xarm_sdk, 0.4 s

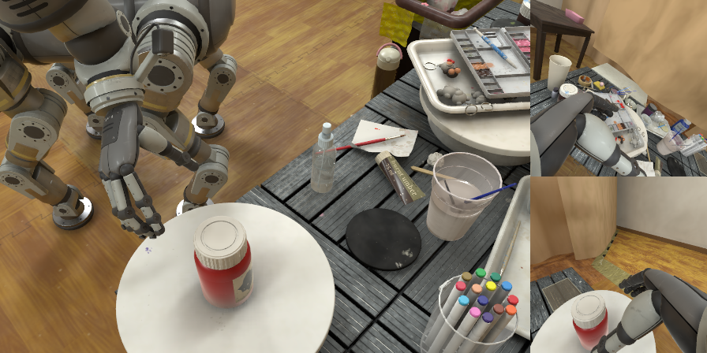R 232 -522 217, 59 -19 -79, -31 -95 0, 81, tips 12 -10 103, 17 89 104, 3 89 106, -10 90 102, -24 88 86. L 614 71 306, -19 -90 -38, -98 13 18, 81, tips 13 10 103, 18 -89 104, 3 -89 105, -11 -90 102, -24 -88 86. Camera 353 -876 643, -3 67 -75, 100 1 -2
right.set_servo_cartesian([232.4, -522.3, 217.5, -179.9, -38.1, -17.8])
right.set_gripper_position(850)
right.move_thumb(12.4, -10.3, 103.2)
right.move_index(17.3, 88.9, 104.3)
right.move_middle(3.0, 89.3, 105.7)
right.move_ring(-10.2, 90.0, 101.8)
right.move_little(-23.8, 88.0, 85.6)
left.set_servo_cartesian([614.0, 71.1, 306.4, 154.7, -65.0, -74.2])
left.set_gripper_position(850)
left.move_thumb(12.6, 10.3, 103.3)
left.move_index(17.8, -89.0, 104.3)
left.move_middle(3.3, -89.5, 105.3)
left.move_ring(-10.6, -90.1, 102.1)
left.move_little(-23.7, -87.8, 85.8)

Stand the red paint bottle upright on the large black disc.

right.set_servo_cartesian([244.4, -538.2, 242.7, -179.8, -38.6, -22.2])
right.move_thumb(12.5, -10.4, 103.2)
right.move_index(17.2, 89.1, 104.5)
right.move_middle(3.0, 89.5, 105.6)
right.move_ring(-10.1, 90.0, 101.7)
right.move_little(-23.6, 88.3, 85.8)
left.set_servo_cartesian([614.0, 71.2, 306.4, 154.7, -64.9, -74.2])
